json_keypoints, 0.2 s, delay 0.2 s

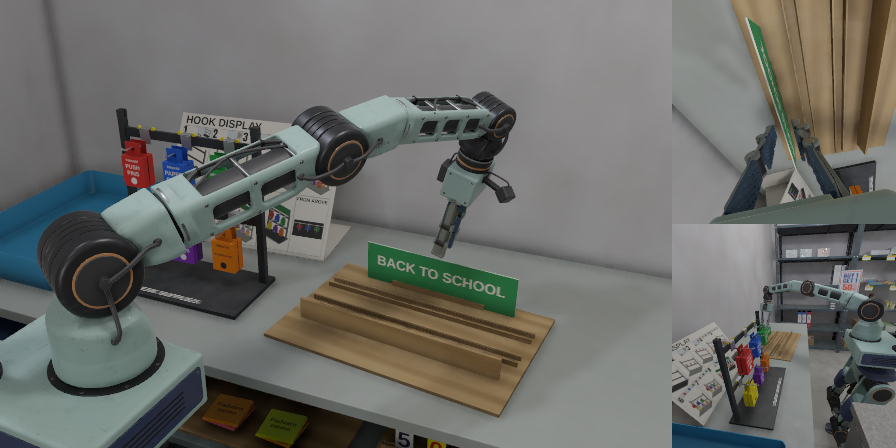R 682 -245 139, 9 27 -96, -99 6 -8, 30. Base. Camera -540 -628 780, 81 41 -43, 45 -89 -1
{"arm": {"points": [670.7, -277.2, 254.5, 706.5, -246.7, 141.3, 657.1, -243.6, 137.4]}, "base": [0.0, 0.0, 0.000]}

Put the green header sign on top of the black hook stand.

{"arm": {"points": [671.7, -276.4, 250.7, 708.0, -246.6, 137.5, 658.7, -243.4, 133.4]}, "base": [-0.1, 0.0, 0.000]}
